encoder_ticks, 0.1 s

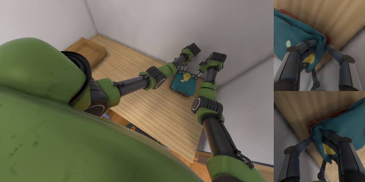R joints -7 50 52 -5 -72 -160, 763 -124 72, -17 13 -98, -97 17 19, 19, tips 0 -22 145, 12 14 146, -12 14 146. L joints -18 54 43 -16 -73 -136, 752 0 73, -15 -16 -98, 91 37 -20, 20, tips 0 21 145, 12 -15 146, -12 -16 146. Torso joints 548. Base. Camera 89 34 734, 38 25 -89, 55 -84 0
1966,2613,2636,1996,1226,226,19,0,-22,145,12,14,146,-12,14,146,1838,2667,2533,1866,1222,506,20,0,21,145,12,-15,146,-12,-16,146,548,0,0,2048

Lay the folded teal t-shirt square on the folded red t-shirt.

1965,2608,2648,1991,1235,227,35,0,-24,145,12,30,146,-12,25,146,1838,2654,2560,1860,1229,507,32,0,24,146,12,-23,146,-12,-24,146,548,0,0,2048
